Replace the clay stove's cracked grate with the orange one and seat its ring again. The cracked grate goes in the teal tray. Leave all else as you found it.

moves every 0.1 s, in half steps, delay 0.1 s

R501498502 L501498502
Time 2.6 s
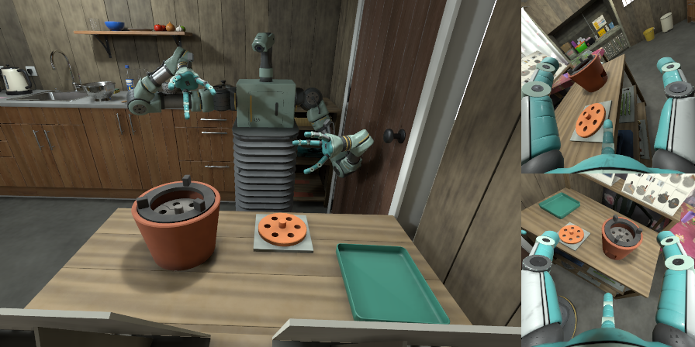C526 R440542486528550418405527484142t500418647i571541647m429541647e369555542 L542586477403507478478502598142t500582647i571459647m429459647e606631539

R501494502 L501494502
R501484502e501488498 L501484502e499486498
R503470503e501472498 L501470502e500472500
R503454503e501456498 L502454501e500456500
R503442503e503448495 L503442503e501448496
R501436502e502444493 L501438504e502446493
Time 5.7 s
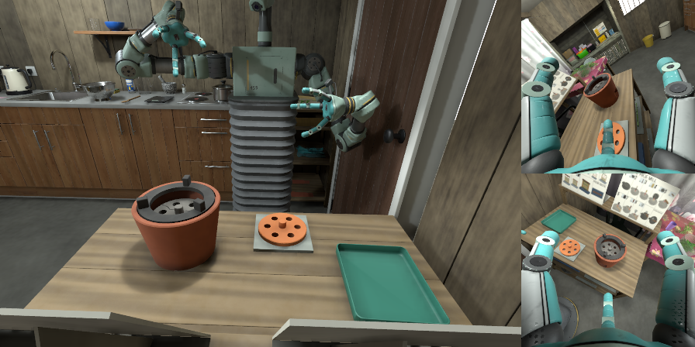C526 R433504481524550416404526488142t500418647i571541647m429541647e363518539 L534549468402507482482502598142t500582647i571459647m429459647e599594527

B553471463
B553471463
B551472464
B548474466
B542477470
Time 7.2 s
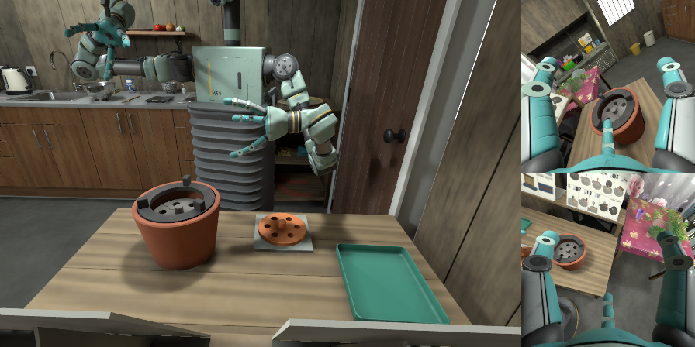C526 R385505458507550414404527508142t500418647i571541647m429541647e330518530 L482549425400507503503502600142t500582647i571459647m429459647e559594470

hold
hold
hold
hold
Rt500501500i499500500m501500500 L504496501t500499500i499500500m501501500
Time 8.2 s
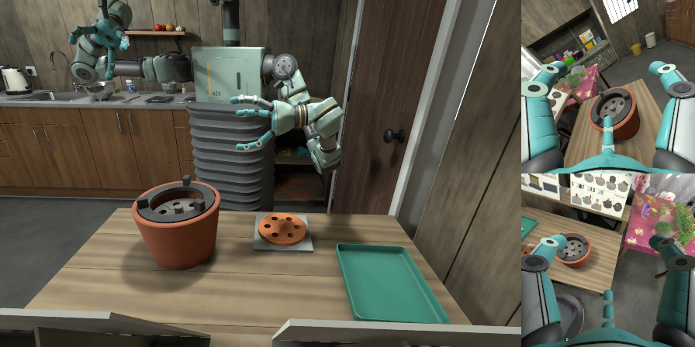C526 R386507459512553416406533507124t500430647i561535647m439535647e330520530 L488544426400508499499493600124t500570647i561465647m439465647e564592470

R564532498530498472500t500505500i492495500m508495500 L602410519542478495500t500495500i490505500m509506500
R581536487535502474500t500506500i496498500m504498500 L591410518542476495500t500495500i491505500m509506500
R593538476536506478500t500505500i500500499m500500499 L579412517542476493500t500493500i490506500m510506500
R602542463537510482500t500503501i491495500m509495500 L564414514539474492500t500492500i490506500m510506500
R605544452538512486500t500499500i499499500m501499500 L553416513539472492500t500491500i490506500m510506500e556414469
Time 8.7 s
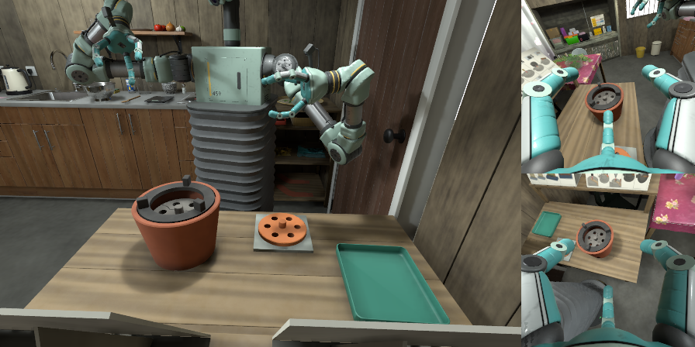C526 R401515458525568431415549517104t500439647i551530647m449530647e334519512 L509525429402515486482464591095t500560647i546473647m454473647e578579466

R601548443539516492500t500501500i496498500m504498500 L537420509537470492500t500492500i490506500m510506500
R594552434538518494500t500503499i503501500m497501500 L524424506535470491500t500492500i490506500m511506500
R582558427537520499500i502501500m498501500 L511430501535468491500t500491500i489506500m511506500
R572564421535520501500 L500434500534468489500t500489500i489506500m511506500
R559570418534522504500e578520420 L489440497534466489500t500488500i495503500m505503500
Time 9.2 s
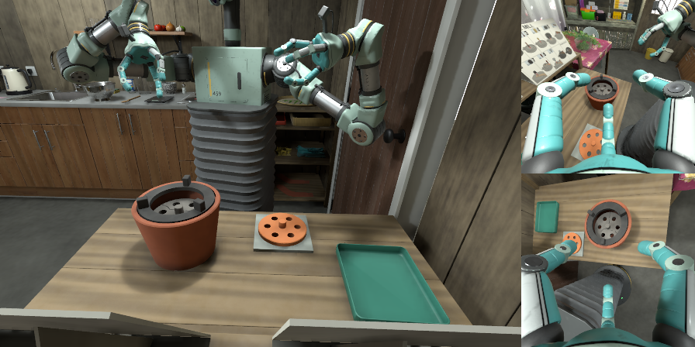C526 R423527445523584450422546542098t500442646i549528647m451528647e351515482 L518508430409528471459442571062t500547647i531482647m469482647e591557460

R549576417534522504500 L481444492532466488500t500487500i495503500m504502500
R540582417532524504500 L476452488532466489500t500487500e510382475
R535586419533524506500 L475458484530464488500t500494498i490506497m510506497e493394467
R529590422531526506500 L478466479530464488500t500497500i499501500m501501500
R528596425529528507500 L483474475530464488500t500498500
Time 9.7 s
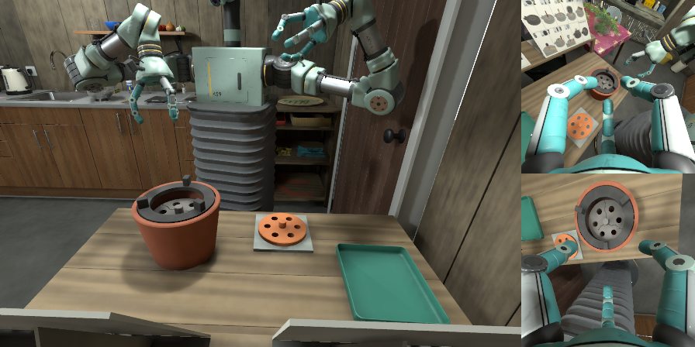C526 R434545426513595472430529565098t500443646i549528647m451528647e368519466 L515498427422546458438433541036t500528647i521488647m478487647e596530454

R524600426527530507500e574530458 L492482469530464488500i504498501
R525602429525532508500e577532461 L502490467529464486500t500499500
R525602436522532507500 L515500461529464486500
R527598443520532505500 L526510458529464486500
R522580457516526504500e568524476 L542520454528464487500
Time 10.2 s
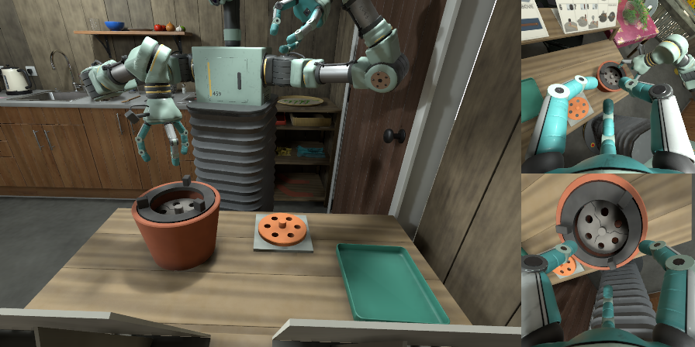C526 R440568410503600492447508584098t500443646i549528647m451528647e384526457 L515496419441564452425435505037t500526647i523487647m477487647e590514448

R515558471509520504500e548512485 L551530451526462487500
R507530486e529506490 L563540446524460488500
R503514495500506500500 L570550444524460488500
L577560441522458490500
L583568437520456491500
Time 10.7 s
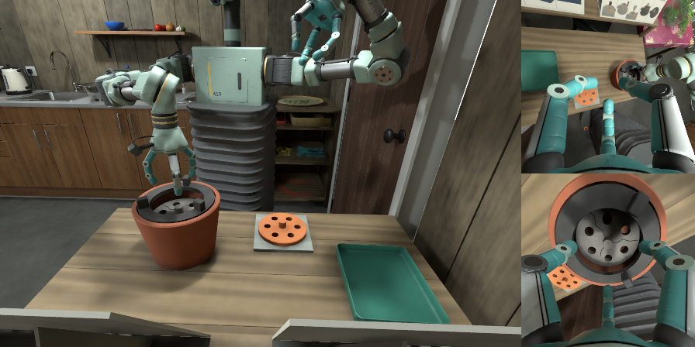C526 R444581404500600500459500591098t500443646i549528647m451528647e394529454 L527504407462579453423444470037t500526647i523487647m477487647e592510451

R499498502500500500500 L584578433519454493500
L586584432515454494500
L584590433514454496500
L581594431510454499500
L575600433509452502500
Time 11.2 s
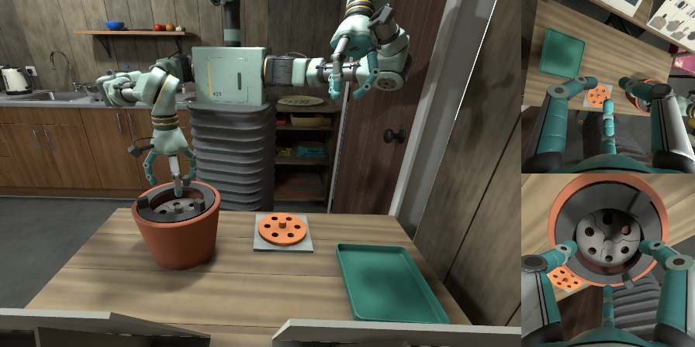C526 R444581404500600500459500591098t500443646i549528647m451528647e394530454 L547522391482587455436455438037t500526647i523487647m477487647e597515455

L571602432507452504500
L567606433505452505500
L565608431504454507500
L559610433503454510500
L555610432501454510500
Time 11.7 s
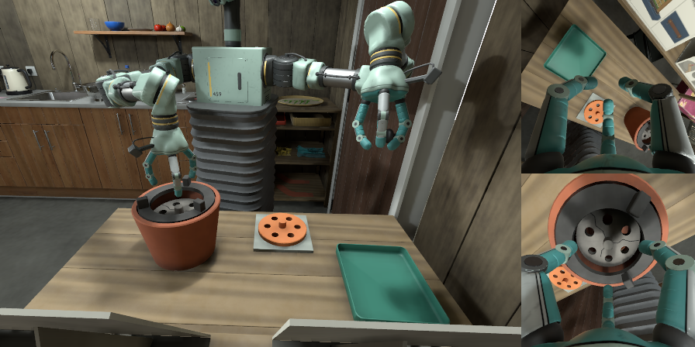C526 R444581404500600500459500591098t500443646i549528647m451528647e394530454 L564546375495590457465458416037t500526647i523487647m477487647e598524456

L547608436499454511500
L540602440499456511500e466558472
L529584451499466511500
L520562466498474509500
L510532483
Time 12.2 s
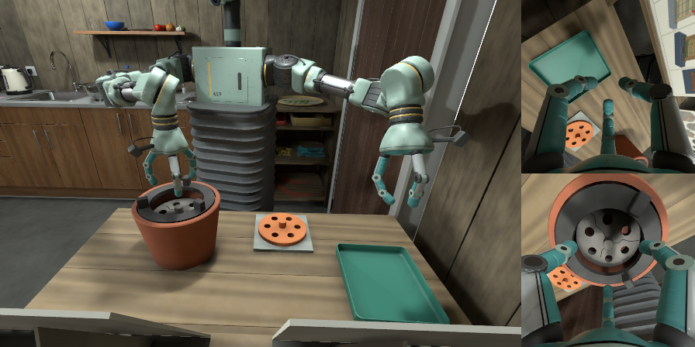C526 R444581404500600500459500591098t500443646i549528647m451528647e394530454 L575570361501590457498457410037t500526647i523487647m477487647e593535452

L503510495
hold
hold
hold
hold
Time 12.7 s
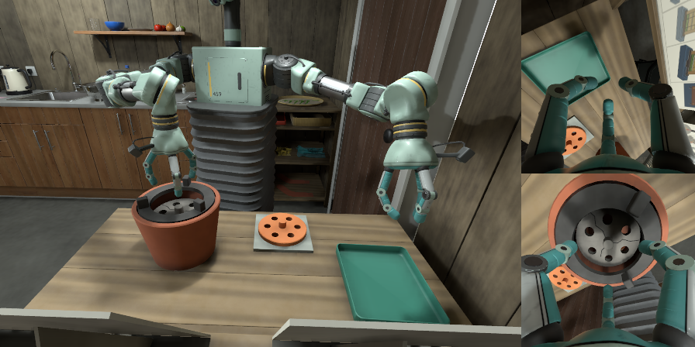C526 R444581404500600500459500591098t500443646i549528647m451528647e394530454 L576574358502590457504457410037t500526647i523487647m477487647e591538451

L499496502
R499496504 L499494502
R497494505 L497490505
R497494505
hold
hold
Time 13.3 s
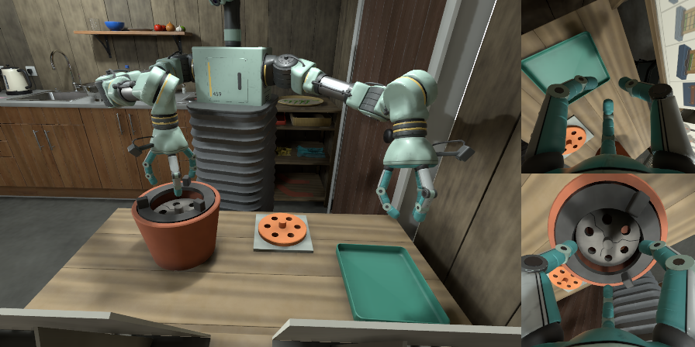C526 R444581404500600500459500591098t500443646i549528647m451528647e394529454 L576574358502590457504457410037t500526647i523487647m477487647e591537451

R499522502
R497544503
R497562503
R497558503
R497548503
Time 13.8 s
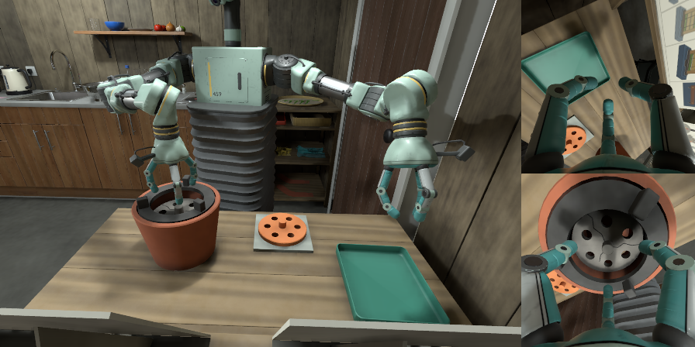C526 R443588404500600500459500591098t500443646i549528647m451528647e394533454 L576574358502590457504457410037t500526647i523487647m477487647e591537451

R499534502
hold
hold
hold
R499500504t500496500i504502500m496502500
Rt500487500i511507500m489507500
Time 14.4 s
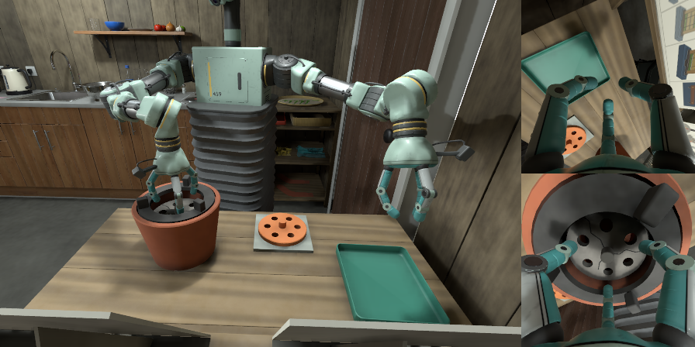C526 R443594404500600500459500591098t500443646i549528647m451528647e394538455 L576574358502590457504457410037t500526647i523487647m477487647e591537451

Rt500485501i516509500m484509500
R499498502t500489501
Rt500489499i514508498m487508498
Rt500485497i516509496m485509496
Rt500482496i519511495m483510495
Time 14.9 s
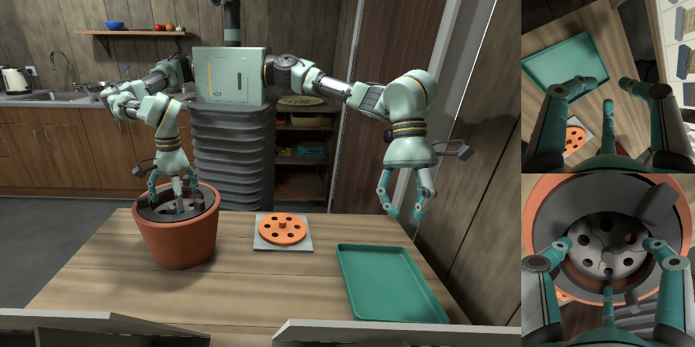C526 R443594404500600500459500591112t500435649i554531650m445532650e394538455 L576574358502590457504457410037t500526647i523487647m477487647e591537451

R499500502t500480495i521512494m481511494
R499494502t500478494i523513492m478512493
R499486502t500477493i525515491m476513492
R499468502t500476492i527516489m475515490
R499450502i529518487m473516488
R499442504t500475491i531519485m471518487
R499450504t500474491i532520484m469519486
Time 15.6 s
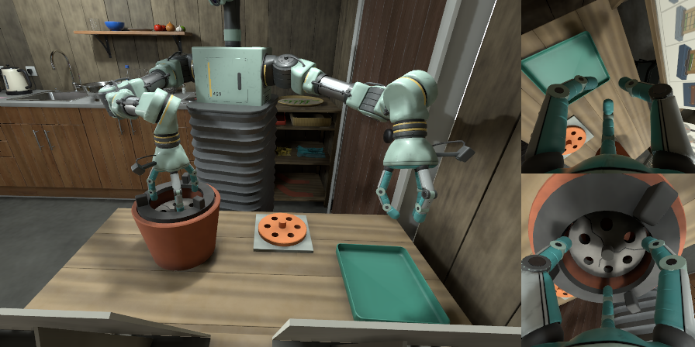C526 R443591403500600500459500591112t500434649i555531651m445531650e394536454 L576574358502590457504457410037t500526647i523487647m477487647e591537451

R499466504i534521482m467520484
R499482502t500473491i536522481m465521483
Rt500472490i538523480m464522481
Rt500471490i540524479m462522480
Rt500470489i542525477m461523478
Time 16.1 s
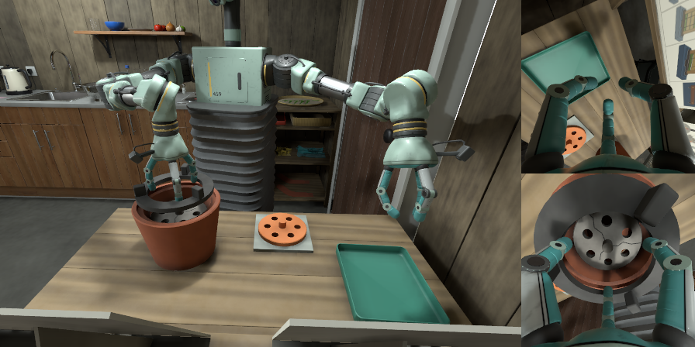C526 R443585404500600500459500591113t500435648i555532649m444532650e394531454 L576574358502590457504457410037t500526647i523487647m477487647e591537451

Rt500469489i543525475m459523476
Rt500468489i544526474m458524475
Rt500468489i545525473m456524474
hold
Rm456524473
Ri546524473m455523473
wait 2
Rt500467489i546523473
Rm455522473
R485494512 L484498508500502500500
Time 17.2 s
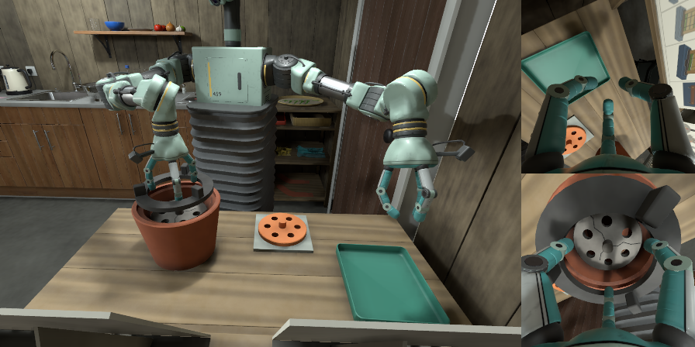C526 R443585403500600500459500591113t500437647i555534649m444534650e394531454 L576574358502590457504457410037t500526647i523487647m477487647e591537451

R464494522t500466489e468508512 L459500517500508500500
R437494535i547523474e440510524 L427502527500514500500
R413494547e418510536 L398502537500520500500
R397492556t500467488i547523473e404502546 L381504543500524500500
R390492562500500500500i547523473m455523473e401504555 L373506545500526500500
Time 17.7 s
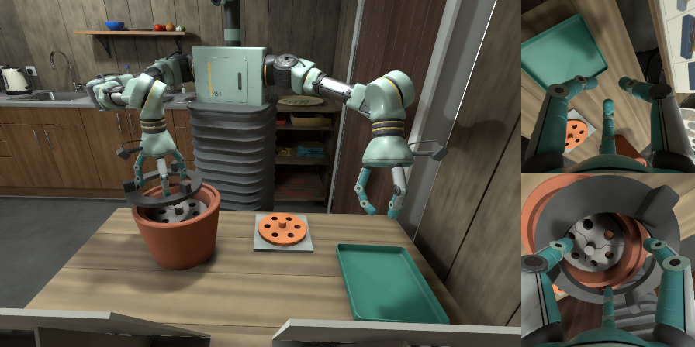C526 R432585409500600500459500591113t500436647i555533650m444533650e384533458 L563575363498590457496457410037t500526647i523487647m477487647e591539451

R390492560i547522473 L373508545500526500500
R390494562t500467489m454522473 L375508545502526499500
R390494560501500502500 L375508545502526499500
R390494562 L375508545501528502500
R391492559t500468490 L373506545501528502500
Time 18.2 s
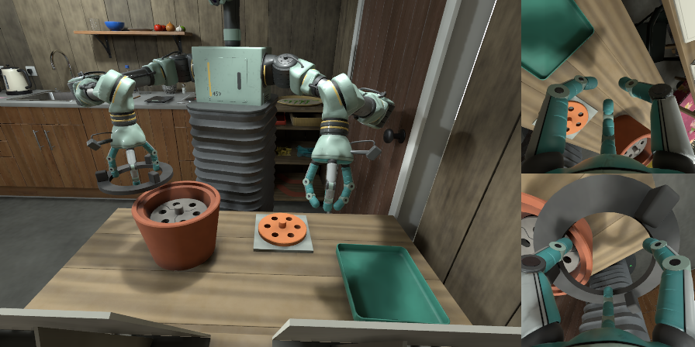C526 R408584423500600499459500591113t500436646i555532650m443533650e361533472 L535577372490590458478457412037t500526647i523487647m477487647e587542448

R395492558i548523473 L373506545500528500500
R410492550500500500500 L373506543500526500500
R430494539t500469491 L373508545502526499500e439508458
R455494526t500470491 L373508545502526501500e435504457
L375508545500526500500e433496456
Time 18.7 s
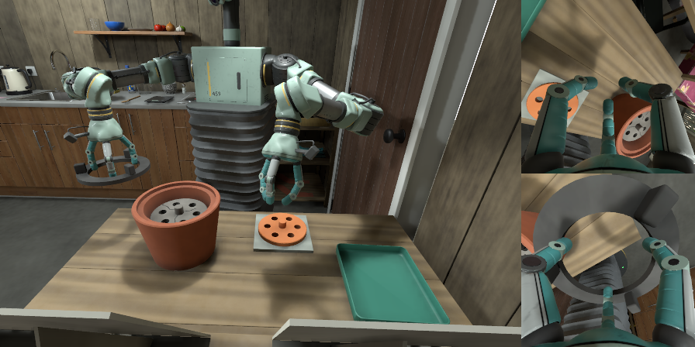C526 R387584433499600499459501591113t500436647i555532650m443532650e346531489 L506579382482591462460458419037t500526647i523487647m477487647e577545441

L377508542500526500500e427500457
L377508542500528500500e421500459
L375506545502528501500e417494460
L375506545501526502500e412496463
L379506544500528500500
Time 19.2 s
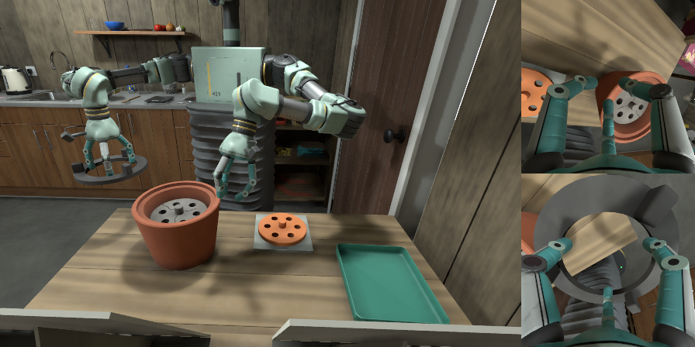C526 R386583434499600499459500591113t500436647i555532650m444532650e345531491 L478582392475591467444458428037t500526647i523487647m477487647e561545431

Rt500471491 L385508542500530500500
L388510539500530500500
L388514539501524502500e408498481
L402514536501516502500
L425512528500512500500
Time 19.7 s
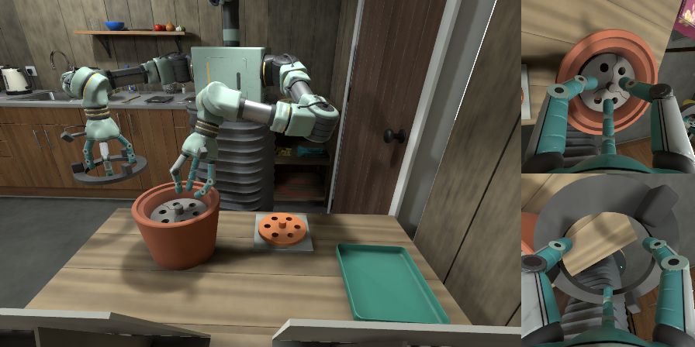C526 R386584434499600499459500591113t500436647i555532650m444533650e345531491 L452585401469591473431459441037t500526647i523487647m477487647e541545425

L453508518500508500500
L476504510
hold
Ri548523472 L501498504
hold
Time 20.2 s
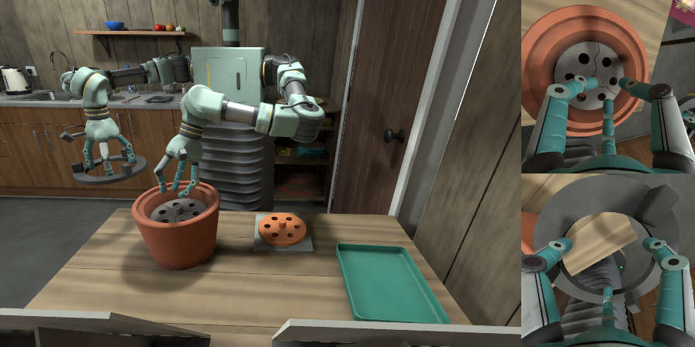C526 R386584434499600499459500591113t500436647i555532650m444533650e345531491 L443587404468591475428459444037t500526647i523487647m477487647e531544424

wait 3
Rt500472491
L507498502
Rt500472492
hold
L504498501
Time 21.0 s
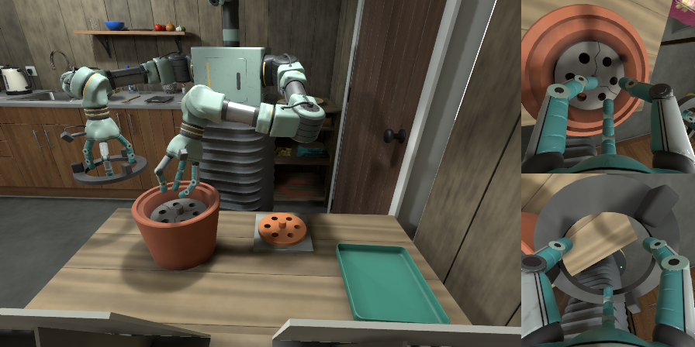C526 R386584434499600499459500591113t500436647i555532650m444533650e345531491 L443587404467591475428459444037t500526647i523487647m477487647e532545424

hold
Ri548522472
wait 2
L507520502
L511544503
L511564503
L507562502t500496500i496502500m504502500e505536513
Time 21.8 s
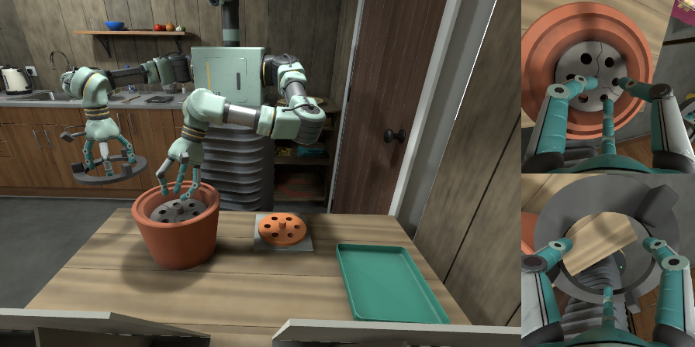C526 R386584434499600499459500591113t500436647i555532650m444533650e345531491 L444590404468591475428459444037t500526647i523487647m477487647e532547425

Rt500473492 L503550503t500495500i495503500m505503500e503526510
L503536503t500495500m505503500
Lt500495500i495503500m505503500
L503506503t500495500i495503500m505503500
Lt500497500i495503500m501501500
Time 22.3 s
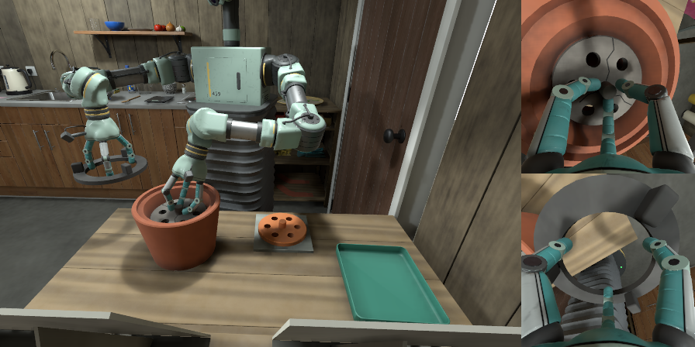C526 R386584434499600499459500591113t500436647i555532650m444533650e345531491 L444601404467591475428459444025t500520647i518490647m482490647e534553427

Lt500500499i495503499m501500499
L502500501t500490495i488506493m513507493
Lt500482492i480511488m522513487
Lt500481491i479511486m524513486
Lm523513486
Rt500473493
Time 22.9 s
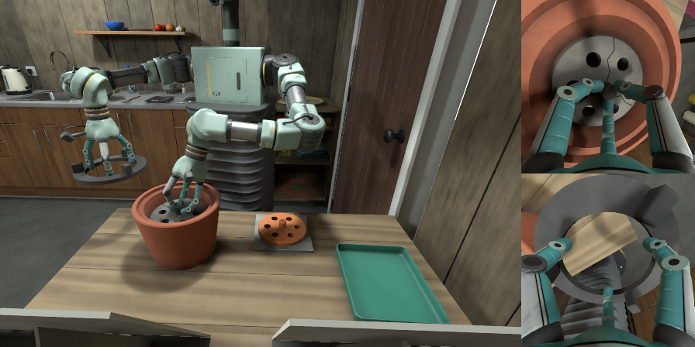C526 R386584434499600499459500591113t500436647i555532650m444533650e345531491 L444601404467591475428459444019t500518646i514492646m484491646e534553427

hold
Li480511487
Rt500472492
hold
Rt500471491
L502496501
L502478501
L502452501
Rt500470491 L504412501t500481490i477512485m524515484
Rt500470490 L508380500t500479488i475514482m527518481
L534384495500494500500t500477487i472516479m530519478
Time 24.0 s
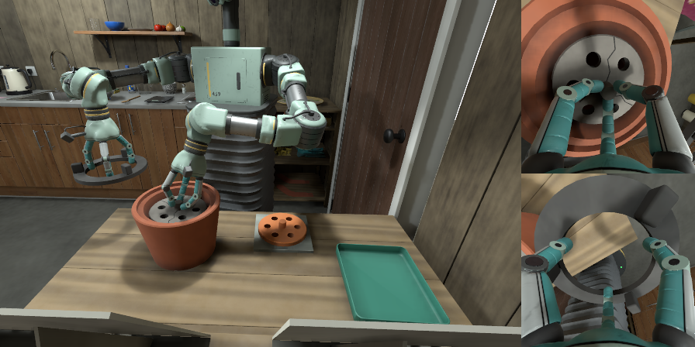C526 R386584434499600499459500591113t500436648i555532650m443533650e345531491 L445596404468591475428459444018t500517646i514492646m484491647e533549426

Rt500470490 L567410487500484500500
L602448480502474499500
L621474473502468501500
L633490470504466501500
Rt500469490 L635496469502466499500
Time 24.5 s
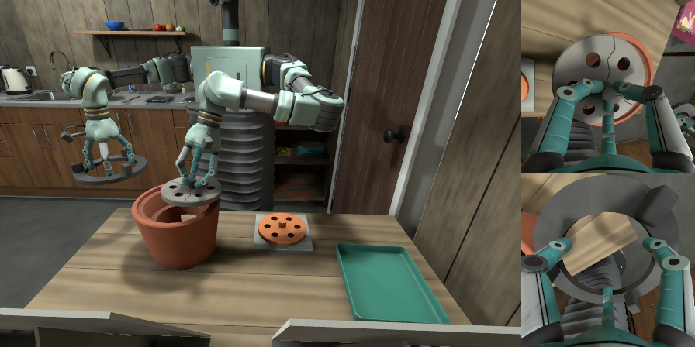C526 R386584434499600499459500591113t500436647i555532650m443532650e345531491 L459579400471591471436459435018t500516646i514492646m484491647e545537425

L633500471502468499500
L631500472502468499500
L631508470504468499500
Rt500469489 L629514471503466497500
L627526471501466498500
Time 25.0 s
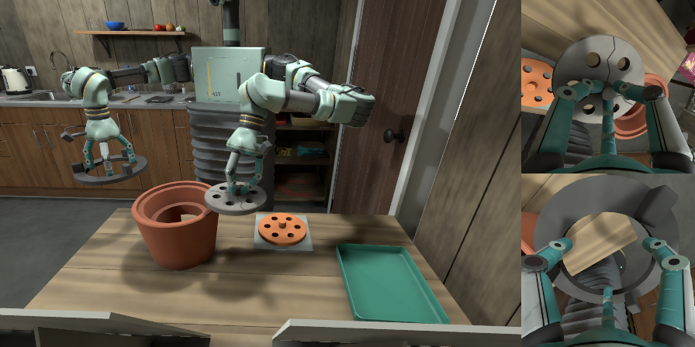C526 R386583434499600499459500591113t500436647i555532650m443532650e345531491 L489580392479592467454461420018t500516646i514492646m484491647e568537433

L625534472502464499500
Rt500469490 L623544472502464499500
L621546473502464499500
L619548473501466498500
Rt500470490 L619548473501466498500
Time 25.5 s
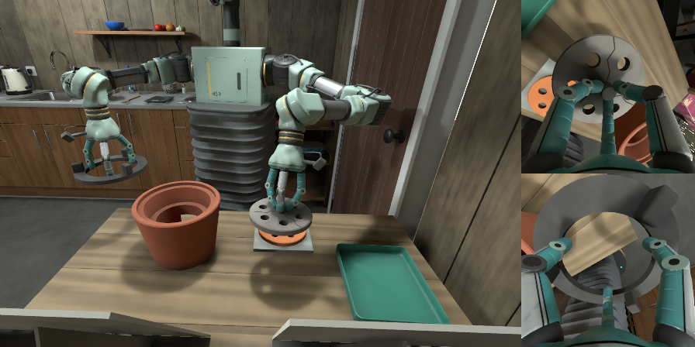C526 R386583434499600499459500591113t500435647i555531650m443532650e345531491 L517589385489593465478463410018t500516646i514492646m484491647e583539444

L619548473501468498500
L619548473502466499500
Rt500471491m455524473 L619548473502466499500
L620548475502466499500
L619548473501466498500
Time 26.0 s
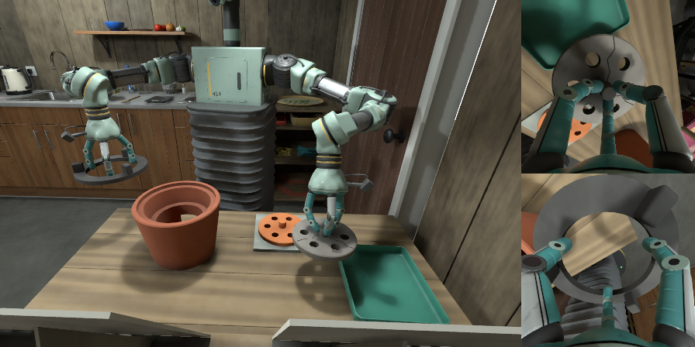C526 R386583434499600499459500591113t500435647i555531650m443532650e345531491 L544601378499594465501465406018t500516646i514492646m484491647e591541452

L619548473501466498500
L615546474502468499500
L611544475502468499500
Rt500471491 L594536480502474499500
L571526486499480498500
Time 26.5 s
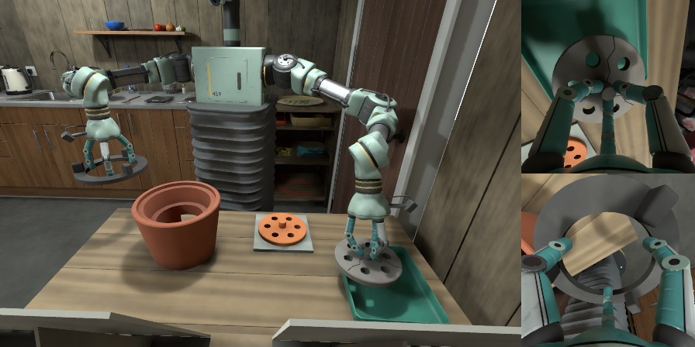C526 R386583434499600499459500591113t500436647i555531650m443532650e345531491 L571613371508595468525467409018t500516646i514492646m484491647e593544455

L544512493499488498500
L522502498499492498500
Ri547523473 L509496502
Rt500472492 L501494502
hold
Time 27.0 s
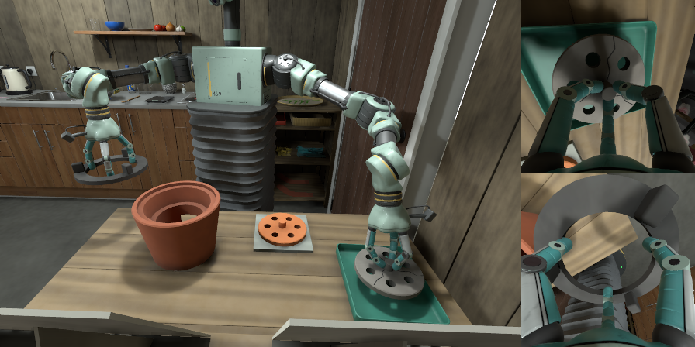C526 R386583434499600499459500591113t500436647i555532650m443533650e345531491 L581618369512595470534468412018t500516646i514492646m484491647e591546454

hold
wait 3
L495490505
hold
L495490505
hold
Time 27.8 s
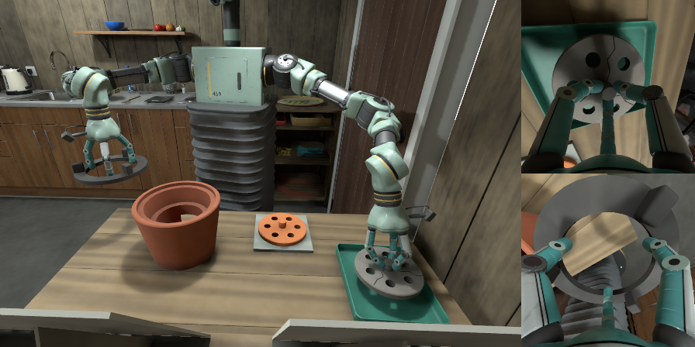C526 R386583434499600499459500591113t500436647i555532650m443533650e345531491 L581618369512595470534468412018t500516646i514492646m484491647e591546454

Lt499479488i472516478m531519477
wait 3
Rt500473492
hold
L499500502498500501500
L501518502499500502500
L503536503499500504500
L503542503499500504500
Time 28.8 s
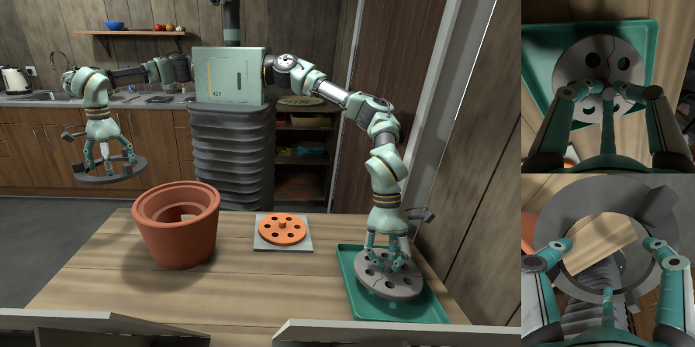C526 R386583434499600499459500591113t500436647i555532650m443533650e345531491 L581620369511595469534468412018t500516646i513492646m484491647e591547454

L501536504
L499526502
L497516505
hold
L499496504
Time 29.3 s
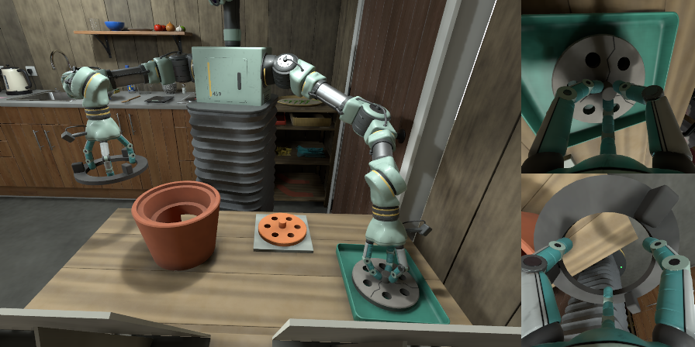C526 R386583434499600499459500591113t500436647i555532650m443533650e345531491 L581628369509595469535468412018t500516646i513492646m484491647e589552454

Rt500473493
R499496502
hold
Rt500472492 Lt499480489i473515480m530518478
L501498502t499490495i486508492m516510491
Rt500471491 L501496502t500501500i500500501m500500501
L501494502t500502500i501499500m499499500
L501494502t500502500i502499500m498499500
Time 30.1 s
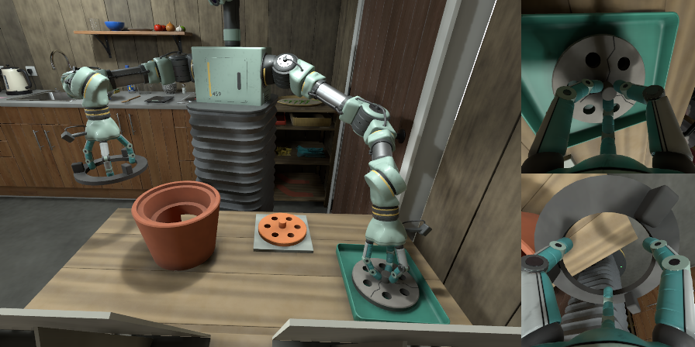C526 R386584434499600499459500591113t500436648i555532650m443533650e345531491 L581628369509595469535468412021t500518646i515491647m483490648e589552454

Lt500503500i503499499m498499499
Rt500470491 L499494502t500506500i507496499m495497499
Li507497500m495497499
Rt500470490 Lt500504501
Rt500469490 Lm499499500
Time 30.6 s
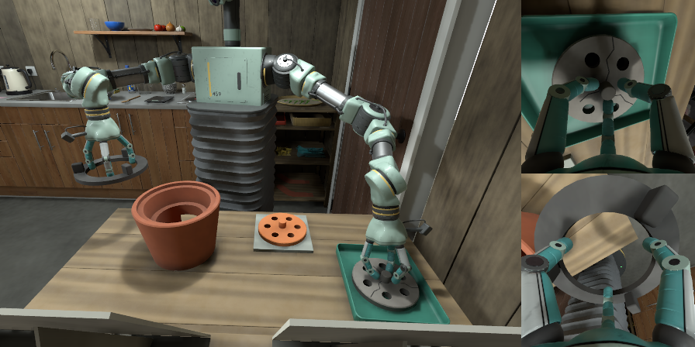C526 R386584434499600499459500591113t500436648i555532650m443533650e345531491 L581628369510595469535468412034t500525646i521487646m477487646e589551454

hold
hold
Rt500468489
L501498502
hold
hold
Rt500467489
Rt500467488
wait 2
Rt500466488
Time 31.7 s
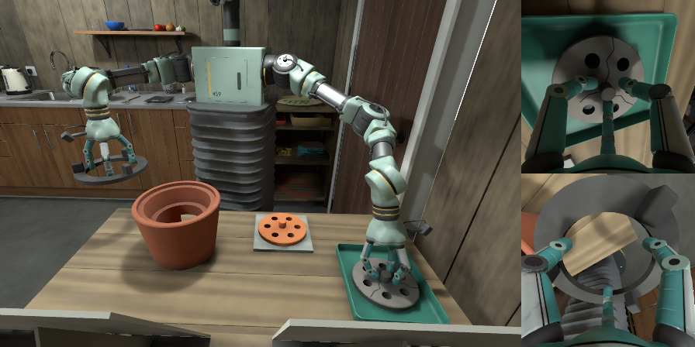C526 R386584434499600499459500591113t500436647i555532650m443532650e345531491 L581628369510595469535468412037t500526647i523487646m477486646e589552454

Rt500465488
Rm456524473
Rt500466488
Rm456525473 L499494504
Rt500468489 L499472504
Rt500467488 L496448507
L483430515498508501500
Rm456526473 L466432529498516501500
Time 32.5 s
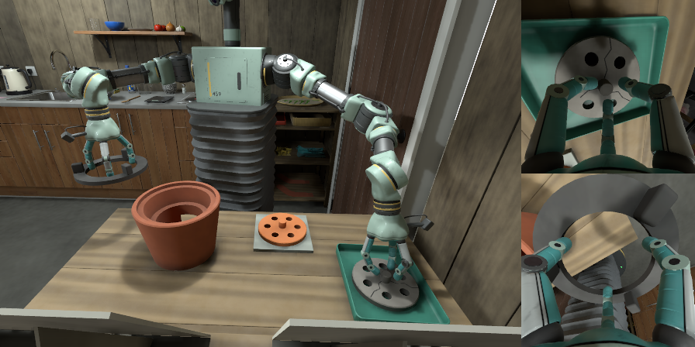C526 R386584434499600499459500591113t500435647i555531650m444532650e345531491 L581623369510595469535468412037t500526647i523487646m477486646e590550454

Rt500466488i547525473 L451450544498528501500
L439470553498536499500
L429486562498542499500
L424492565498544501500
Rt500467488 L423494568498546501500
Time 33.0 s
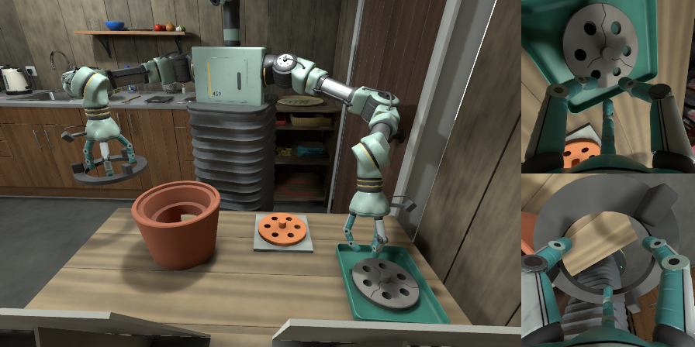C526 R386584434499600499459500591113t500435647i556531650m444532650e345531491 L569615379502594466512465407037t500526647i523487646m477486646e597543460

L423494568498546501500
Ri546525472 L421496568498546501500
Rt500467489 L420496566498544501500
L422498566498544501500
Rt500467488i546525473 L424498565496544501500
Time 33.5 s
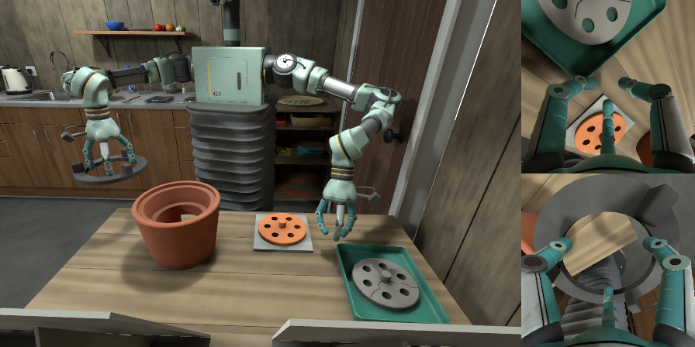C526 R386584434499600499459500591113t500436647i556531649m444533649e345531491 L551614393490593465480464409037t500526647i523487646m477486646e602541465

L424498565498544501500
L422498566498546501500
Rt500467489m455524473 L422498566498546501500
L422500566496546501500
L424500565498544501500
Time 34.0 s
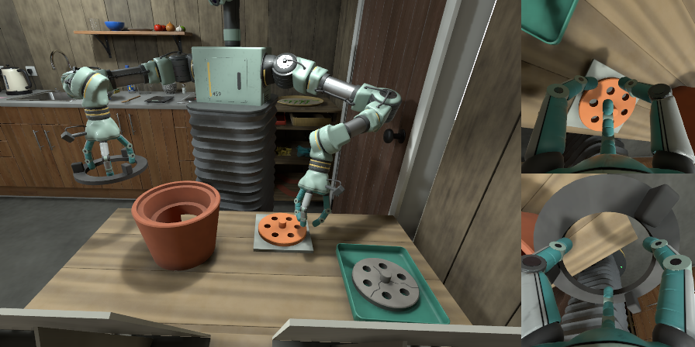C526 R386584434499600499459500591113t500436647i555531649m444533649e345531491 L534614408479593469450462422037t500526647i523487646m477486646e602542466

L427500562498542501500
Rt500468489 L439498551498534501500
L454500539498524501500
Rt500468490i546526473 L473498524498514501500
L487498514500508500500
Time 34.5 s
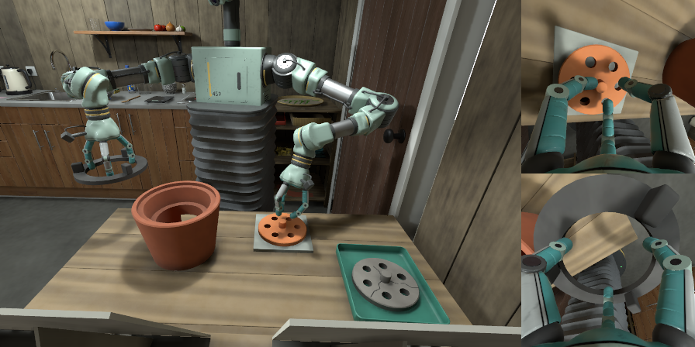C526 R386584434499600499459500591113t500436647i555532649m444533649e345531491 L520615419471592474431461439037t500526647i523487646m477486646e599546464

Rt500468490 L495498505
Rt500469490
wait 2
L501496502
hold
Rm455523473
L503506503
